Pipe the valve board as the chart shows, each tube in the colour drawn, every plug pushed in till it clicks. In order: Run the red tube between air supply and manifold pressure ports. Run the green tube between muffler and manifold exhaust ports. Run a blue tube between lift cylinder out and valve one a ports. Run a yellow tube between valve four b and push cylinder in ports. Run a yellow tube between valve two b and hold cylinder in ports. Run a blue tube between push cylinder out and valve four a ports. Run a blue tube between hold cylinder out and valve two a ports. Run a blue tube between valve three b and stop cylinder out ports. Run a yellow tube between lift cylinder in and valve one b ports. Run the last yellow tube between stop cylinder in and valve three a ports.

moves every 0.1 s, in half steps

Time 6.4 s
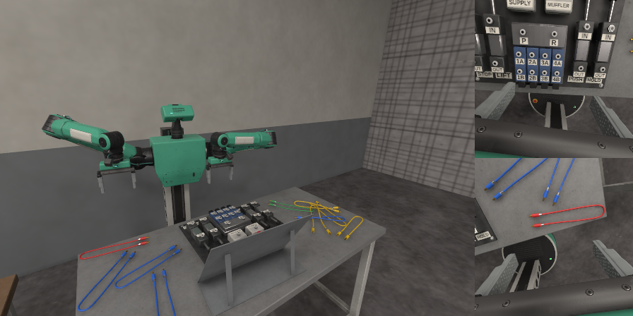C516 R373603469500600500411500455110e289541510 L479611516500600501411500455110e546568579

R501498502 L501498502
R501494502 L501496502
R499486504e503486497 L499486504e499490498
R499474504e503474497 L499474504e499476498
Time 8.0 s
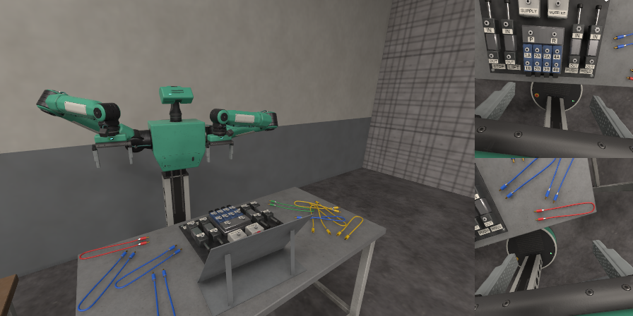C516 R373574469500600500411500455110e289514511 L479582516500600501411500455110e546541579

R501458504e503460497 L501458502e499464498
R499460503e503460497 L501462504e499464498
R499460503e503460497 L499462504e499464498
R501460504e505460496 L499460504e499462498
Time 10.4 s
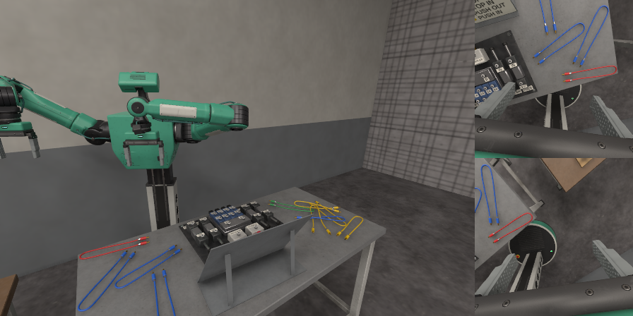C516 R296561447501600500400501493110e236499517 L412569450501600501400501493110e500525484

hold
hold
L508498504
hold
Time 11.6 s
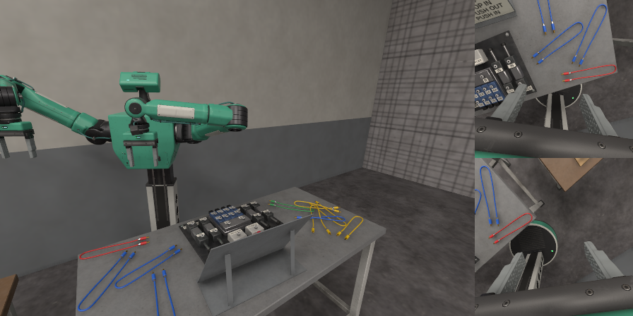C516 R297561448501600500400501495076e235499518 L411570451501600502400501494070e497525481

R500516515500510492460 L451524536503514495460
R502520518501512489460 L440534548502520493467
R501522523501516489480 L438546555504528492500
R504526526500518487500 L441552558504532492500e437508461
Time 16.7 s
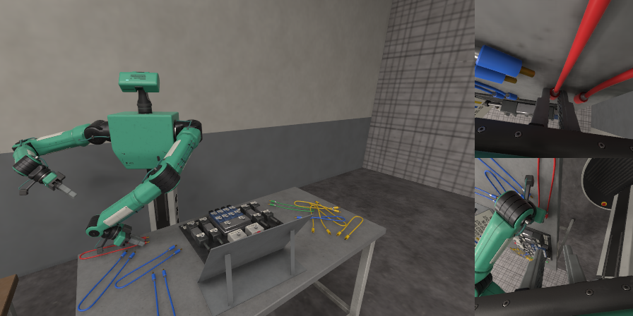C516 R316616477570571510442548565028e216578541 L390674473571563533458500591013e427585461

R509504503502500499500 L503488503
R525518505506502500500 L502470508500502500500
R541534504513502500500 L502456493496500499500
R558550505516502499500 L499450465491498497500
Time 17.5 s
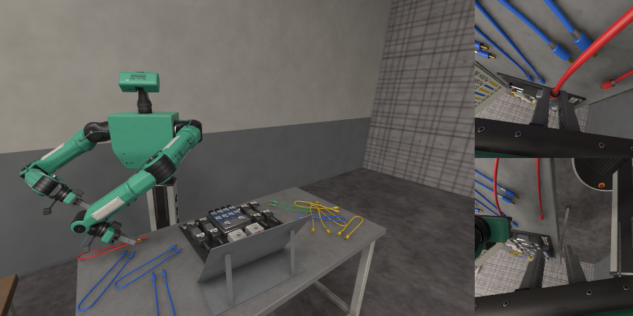C516 R339636478571567524444532577028e230607528 L389659454574562528453517587013e424574459

R584558501523504505500 L494464414479492492500
R586556500521504506500 L496466421481494491500
R587554498521504506500 L499472435485496492500
R587554496521504508500 L498480453488496495500
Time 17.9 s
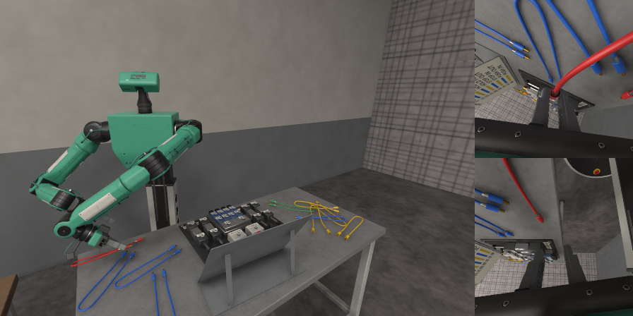C516 R357648477568565533445515582028e247623519 L388653438576561524450530581013e418570459

R585550497519504509500 L499486471492498496500
R579544496519504507500
R564536497514504506500
R547526498510502505500
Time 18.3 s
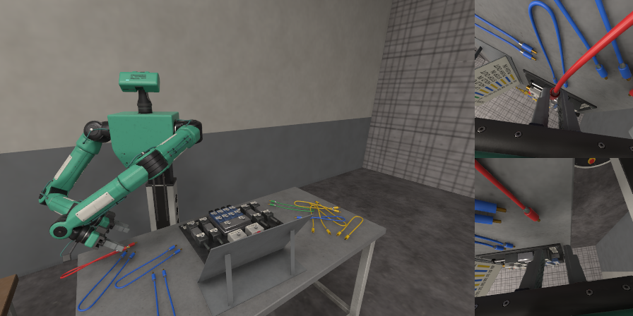C516 R372658476566563540447502585028e263633511 L387651435577560523451533580013e416569460

R530514501507502502500e533518492
hold
R503500503
hold
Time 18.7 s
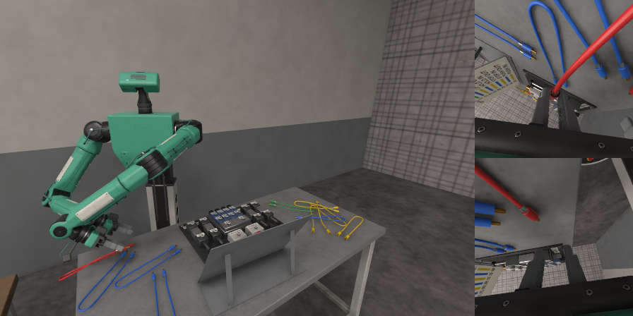C516 R375659476566563541447500585028e267635511 L387651435577560523451533580013e416570459

hold
R501500502498498501500 L508498504497494503500
R498502501498496501500 L510498505496486508500
R499504498498494501500 L517496507495478510500
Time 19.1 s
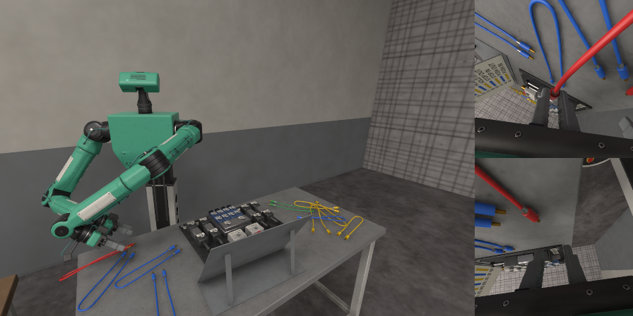C516 R374660475565563542446500584028e267635510 L388651436573563526444533576013e418569459

R501504496498492501500 L522496510493474511500
R501502491498490501500 L523496512493472513500
R500498487498488501500 L523496512494468514500
R500498485500486500500 L522494510492468515500
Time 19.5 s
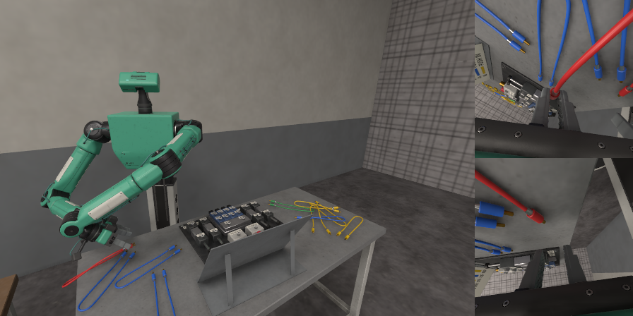C516 R374660473562564546439501579028e268634507 L393651438560571538426530560013e430567457

R499496484500486500500 L522494510492468515500
R497496484501486502500 L522494510492468515500
R497496484501486502500 L520494510492468513500
R498496488502488499500 L519496509493470513500e553490502
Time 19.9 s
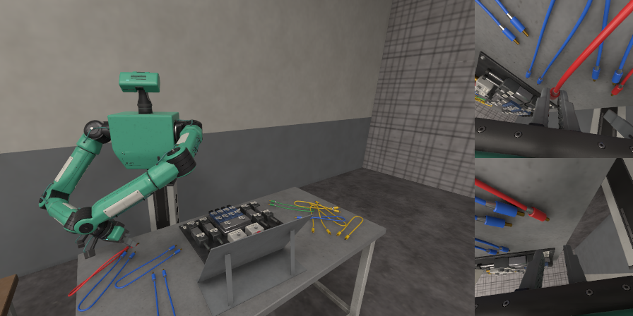C516 R373660469556563553431500573028e272632501 L397650439542579545412525539013e445566457

R498496488502490499500 L517496507493474513500e549492503
R496498489500492500500 L514496506495480510500
R498496488500492500500 L510496505497488505500
R496496489500494500500 L505496503499494503500
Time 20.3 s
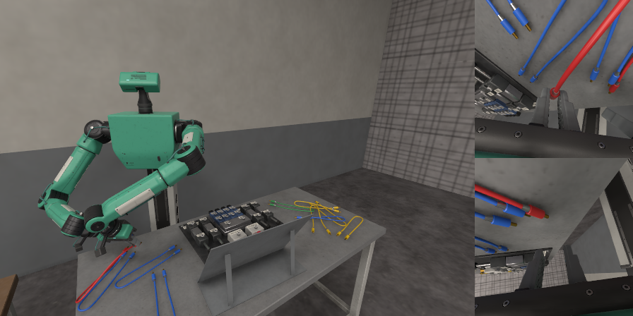C516 R373659466553563557427500568028e274631497 L400650440532582547406521527013e454564458

R497496490500496500500
R498498494
hold
hold
hold
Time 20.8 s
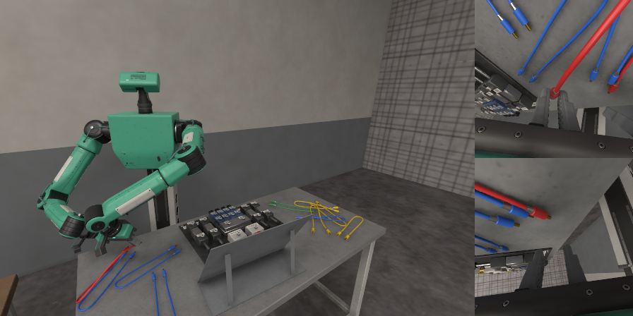C516 R372659465552563558426500567028e275631495 L400650440531583547406521526013e454564458

R503502501500492500500
R502506499500486500500
R503510497498478501500
R505514496498472501500
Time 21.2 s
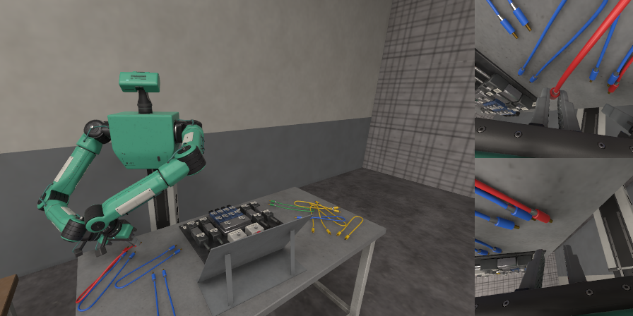C516 R373661464544563564418500557028e278630492 L400650440531583547406521526013e454564458

R507516496500468500500
R505518494500466500500e543482455
R505518494498466501500e538470448
R502518493498466501500e535464445
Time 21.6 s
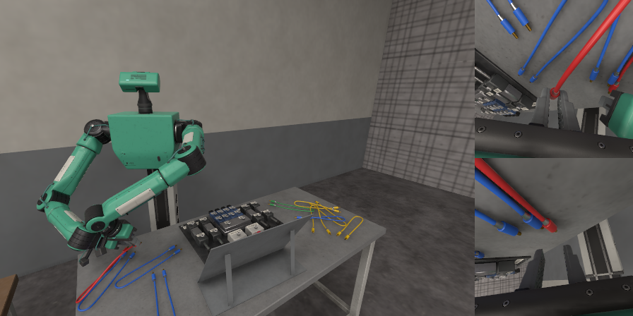C516 R374665462527563573406500535028e286626483 L400650440531583547406521526013e454564458

R502516493498468501500e537466451
R503512495500476500500e530474463
Re510466465
Re491450459
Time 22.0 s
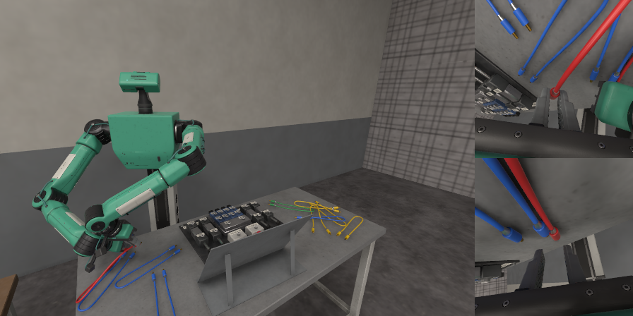C516 R374668461517563576402500522028e291619475 L400650440531583547406521526013e454564458

R499498503498500501500e488440456
Re493438456
Re499436456
Re504436459
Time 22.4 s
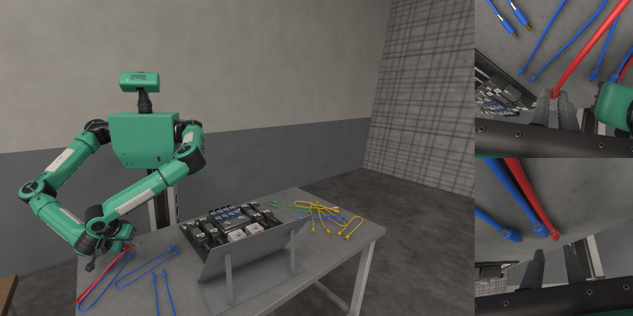C516 R374668461517563576402500522028e289606465 L400650440531583547406521526013e454564458

R498498501e509438462
Re512440465
Re520438464
Re525436467
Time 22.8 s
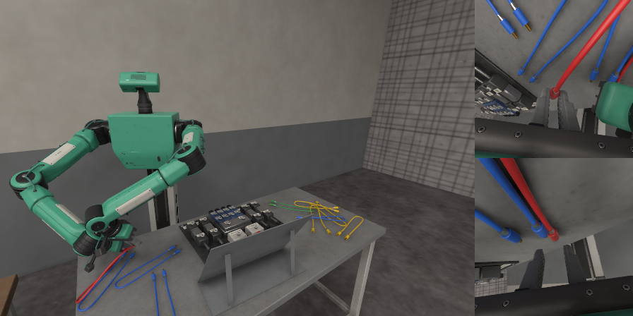C516 R374668461517563576402500522028e290592458 L400650440531583547406521526013e454564458

Re530438470
Re535440472
R499498503e538442475
R499500503e543448478
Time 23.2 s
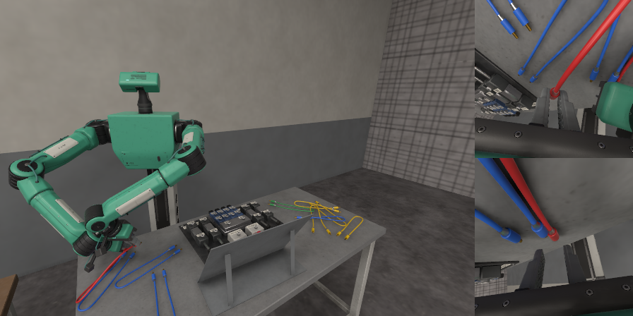C516 R374668461517563575402500522028e296578452 L400650440531583547406521526013e454564458

R500508500500494500500e542476487
R501518497500490500500e537508497
R501526502500492500500
R499528503
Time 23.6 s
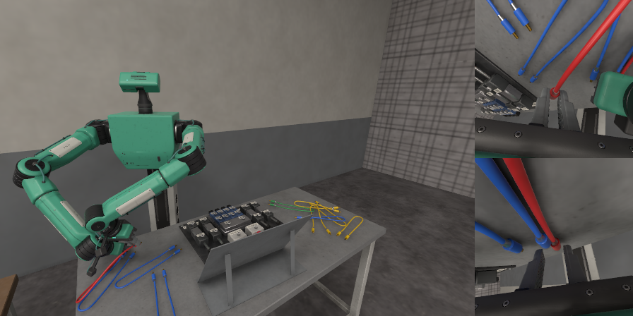C516 R374672461513563576401500517028e303576450 L400650440531583547406521526013e454564458

R499518503
hold
R501500504
hold
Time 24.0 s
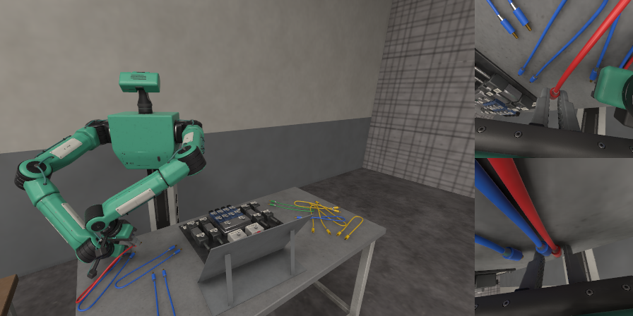C516 R374674461513563576401501517028e304578451 L400650440531583547406521526013e454564458

R501498502500500500472
hold
hold
hold
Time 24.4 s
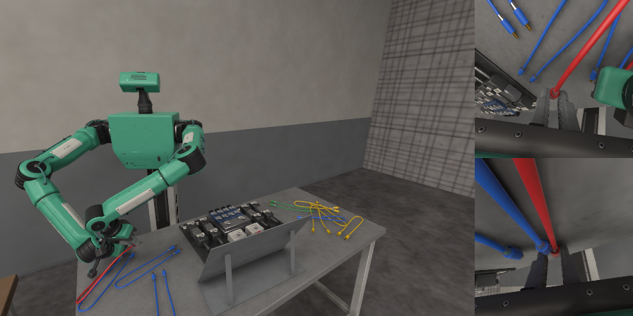C516 R374674461513563576401501517018e304578451 L400650440531583547406521526013e454564458

hold
hold
hold
hold
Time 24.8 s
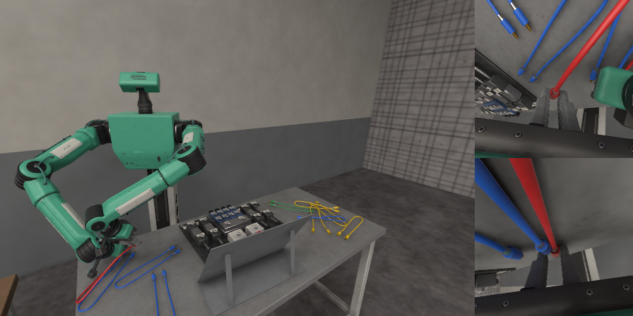C516 R374674461513563576401501517018e304578451 L400650440531583547406521526013e454564458

hold
hold
hold
hold
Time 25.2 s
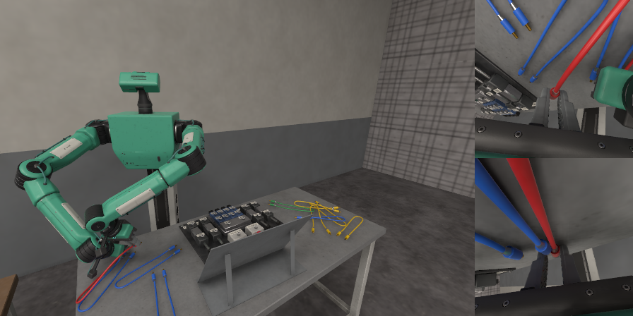C516 R374674461513563576401501517018e304578451 L400650440531583547406521526013e454564458

hold
hold
hold
hold
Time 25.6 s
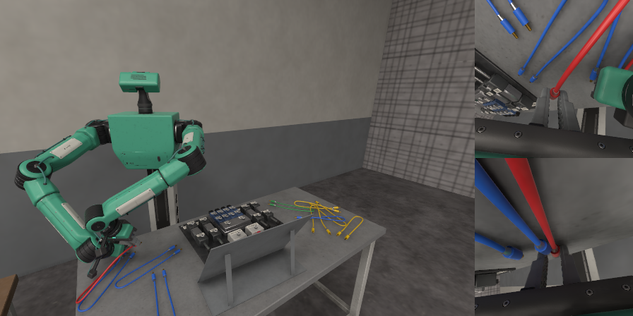C516 R374674461513563576401501517018e304578451 L400650440531583547406521526013e454564458

hold
hold
hold
hold
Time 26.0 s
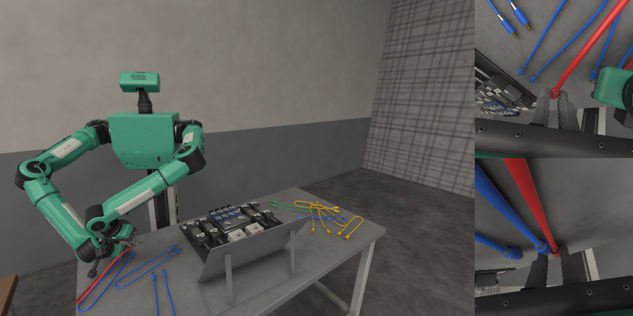C516 R374674461513563576401501517018e304578451 L400650440531583547406521526013e454564458

hold
hold
hold
hold
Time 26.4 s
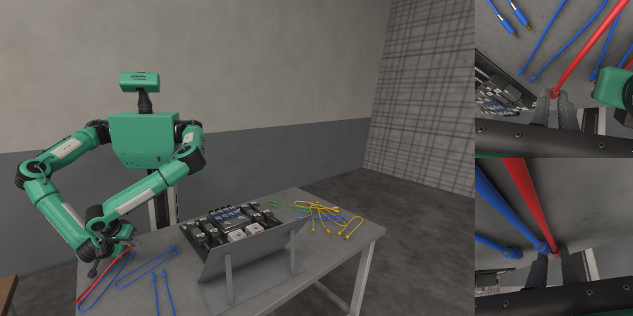C516 R374674461513563576401501517018e304578451 L400650440531583547406521526013e454564458

hold
hold
hold
hold
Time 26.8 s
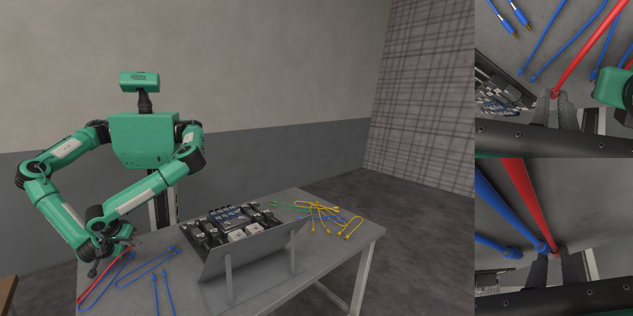C516 R374674461513563576401501517018e304578451 L400650440531583547406521526013e454564458

hold
hold
hold
hold
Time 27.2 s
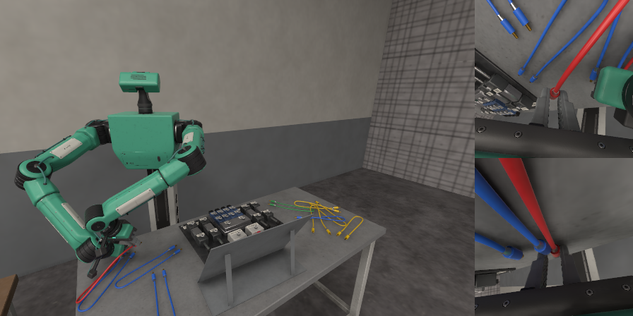C516 R374674461513563576401501517018e304578451 L400650440531583547406521526013e454564458

hold
hold
hold
hold
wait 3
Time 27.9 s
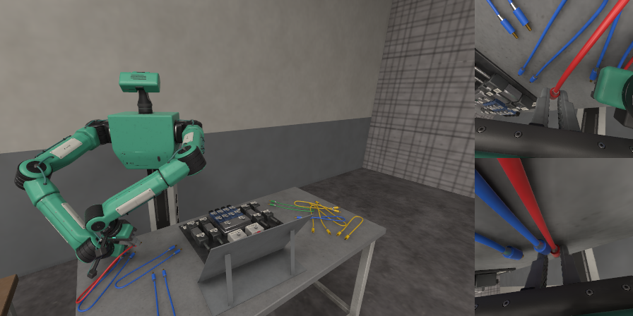C516 R374674461513563576401501517018e304578451 L400650440531583547406521526013e454564458

hold
hold
hold
hold
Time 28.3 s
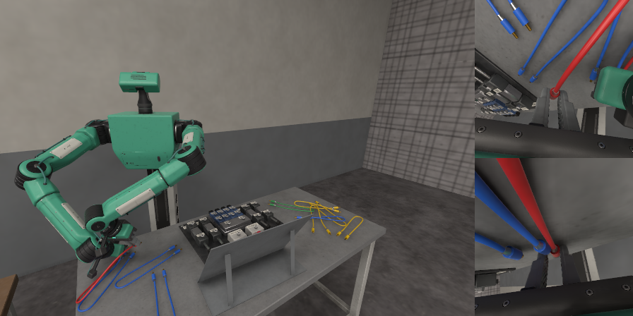C516 R374674461513563576401501517018e304578451 L400650440531583547406521526013e454564458

hold
hold
hold
hold
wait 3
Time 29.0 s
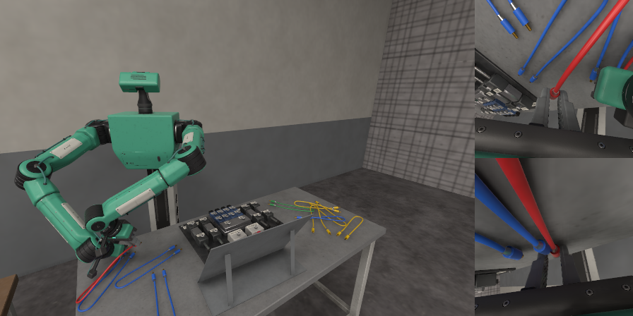C516 R374674461513563576401501517018e304578451 L400650440531583547406521526013e454564458

hold
hold
hold
hold
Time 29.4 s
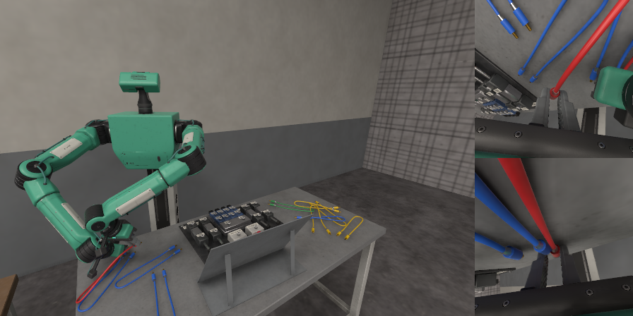C516 R374674461513563576401501517018e304578451 L400650440531583547406521526013e454564458

hold
hold
hold
hold
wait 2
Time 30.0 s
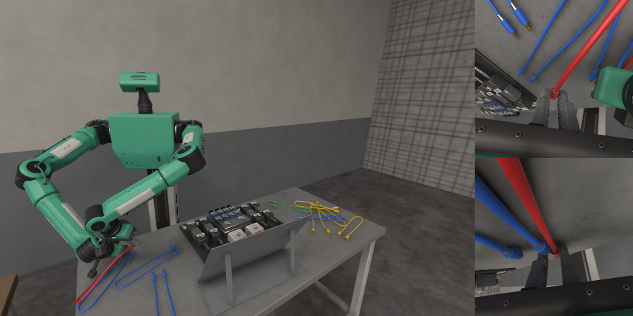C516 R374674461513563576401501517018e304578451 L400650440531583547406521526013e454564458

hold
hold
hold
hold
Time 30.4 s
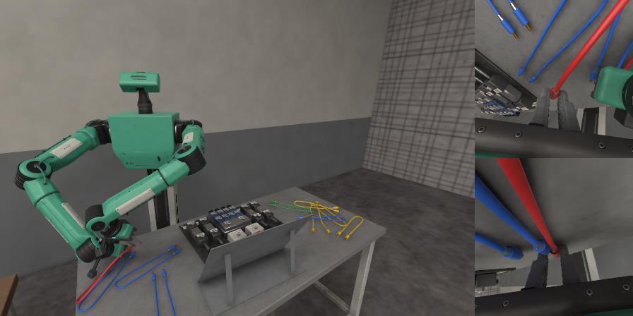C516 R374674461513563576401501517018e304578451 L400650440531583547406521526013e454564458

hold
hold
hold
hold
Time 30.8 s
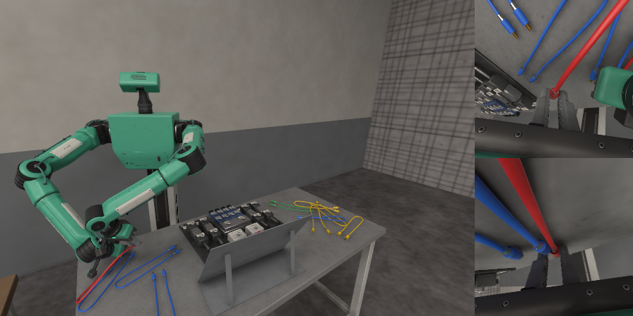C516 R374674461513563576401501517018e304578451 L400650440531583547406521526013e454564458

hold
hold
hold
hold
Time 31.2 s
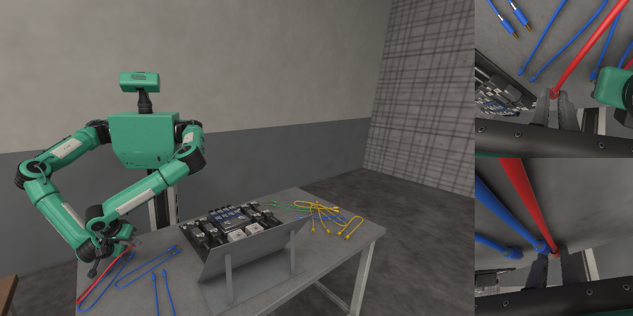C516 R374674461513563576401501517018e304578451 L400650440531583547406521526013e454564458

hold
hold
hold
hold
hold
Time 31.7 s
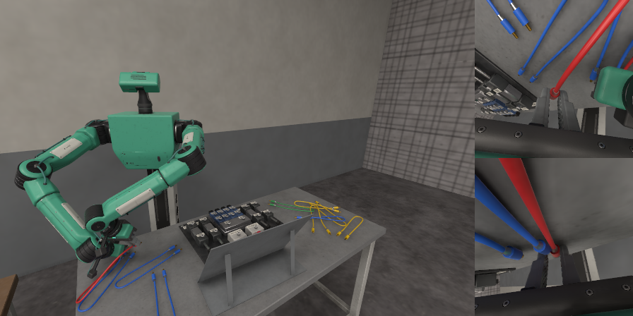C516 R374674461513563576401501517018e304578451 L400650440531583547406521526013e454564458

hold
hold
hold
hold
hold
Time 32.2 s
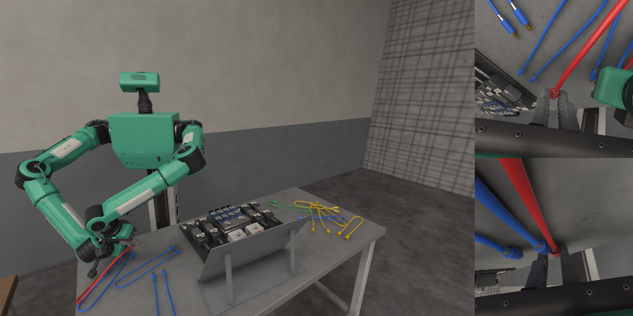C516 R374674461513563576401501517018e304578451 L400650440531583547406521526013e454564458

hold
hold
hold
hold
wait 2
